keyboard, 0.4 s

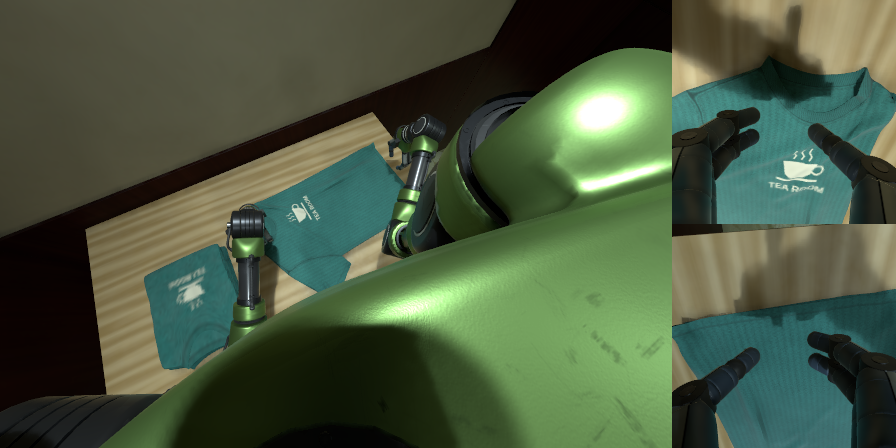R 244 751 572, 0 100 1, 50 1 -87, 45, tips 0 -32 145, 12 30 147, -12 31 147. L -258 750 265, 0 100 0, -50 0 87, 46, tips 0 32 145, 12 -31 147, -12 -31 147. Base. Camera 865, 0 93 36, 100 0 0

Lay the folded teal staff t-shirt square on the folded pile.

R> d27 f19 s43 q1 L> d28 f20 s41 q1
